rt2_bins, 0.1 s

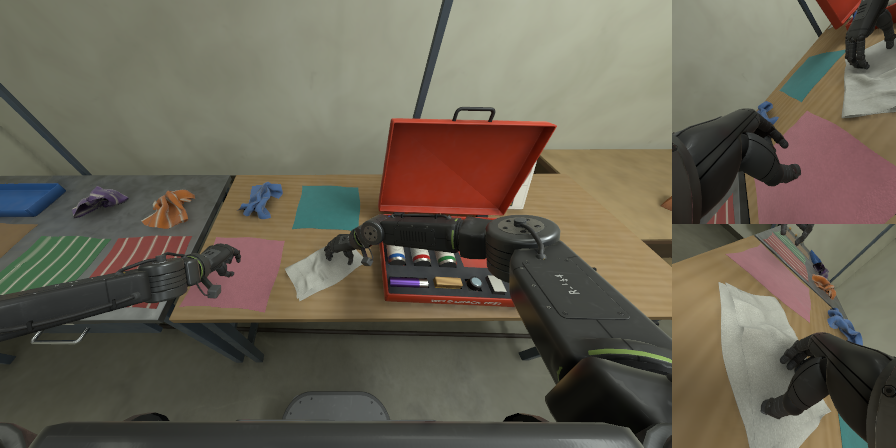R 524 -10 13, 0 1 -100, 28 96 1, 52, tips 13 6 105, 18 71 105, 3 70 105, -11 71 102, -23 73 92. L 447 279 102, 17 -4 -98, -95 25 -17, 15, tips 13 -20 105, 12 -59 105, 5 -37 62, -8 -34 56, -18 -33 50. Base. Head 0 49. Camera 131 1 641, 66 0 -75, 0 -100 0

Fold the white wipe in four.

0 126 129 128 128 128 138 92 128 128 128 128 128 128 128 128 128 128 128 128 128 128 128 128 128 128 128 128 128 207 128 128 128 128 128 128 128 128 128 128 128 128 128 128 128 128 128 128 128 128
